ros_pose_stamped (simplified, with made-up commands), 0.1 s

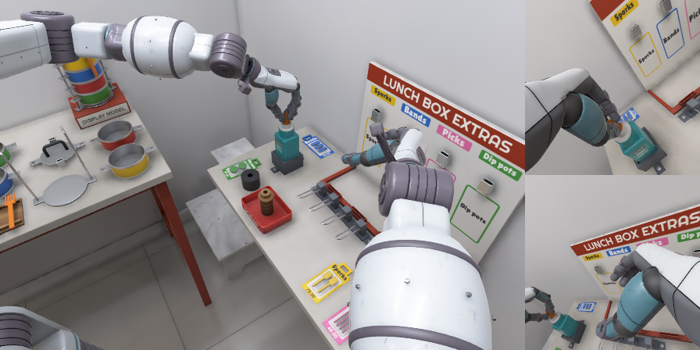R 737 81 1085, -11 81 -57, 99 14 0, 84, tips 21 6 153, 30 110 155, 6 110 155. L 696 412 982, 11 4 -99, -99 3 -11, 1, tips 22 -47 153, 30 -69 154, 6 -68 154. Base. Camera 348 -366 1576, 23 68 -70, 92 -38 -7
right_pose: {position: {x: 0.7368, y: 0.0815, z: 1.0846}, orientation: {x: -0.583, y: -0.667, z: -0.303, w: 0.350}}
right_gripper: {position: 0.0835}
right_thumb: {thumb_x: 0.0213, thumb_y: 0.0062, thumb_z: 0.1531}
right_index: {index_x: 0.0301, index_y: 0.1104, index_z: 0.1548}
right_middle: {middle_x: 0.0056, middle_y: 0.1098, middle_z: 0.1547}
left_pose: {position: {x: 0.6956, y: 0.4121, z: 0.9823}, orientation: {x: -0.694, y: 0.717, z: -0.023, w: 0.055}}
left_gripper: {position: 0.0012}
left_thumb: {thumb_x: 0.0218, thumb_y: -0.0468, thumb_z: 0.1528}
left_index: {index_x: 0.0299, index_y: -0.0689, index_z: 0.1540}
left_middle: {middle_x: 0.0062, middle_y: -0.0680, middle_z: 0.1543}
base: {forward: 0.0000, left: 0.0000, turn_left: 0.000}

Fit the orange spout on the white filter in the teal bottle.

right_pose: {position: {x: 0.7369, y: 0.0817, z: 1.0841}, orientation: {x: -0.583, y: -0.667, z: -0.303, w: 0.350}}
right_gripper: {position: 0.0836}
right_thumb: {thumb_x: 0.0214, thumb_y: 0.0058, thumb_z: 0.1531}
right_index: {index_x: 0.0301, index_y: 0.1106, index_z: 0.1548}
right_middle: {middle_x: 0.0057, middle_y: 0.1100, middle_z: 0.1548}
left_pose: {position: {x: 0.6954, y: 0.4121, z: 0.9803}, orientation: {x: -0.693, y: 0.719, z: -0.023, w: 0.055}}
left_gripper: {position: 0.0000}
left_thumb: {thumb_x: 0.0225, thumb_y: -0.0538, thumb_z: 0.1507}
left_index: {index_x: 0.0293, index_y: -0.0649, index_z: 0.1528}
left_middle: {middle_x: 0.0057, middle_y: -0.0656, middle_z: 0.1530}
base: {forward: 0.0000, left: -0.0001, turn_left: 0.000}
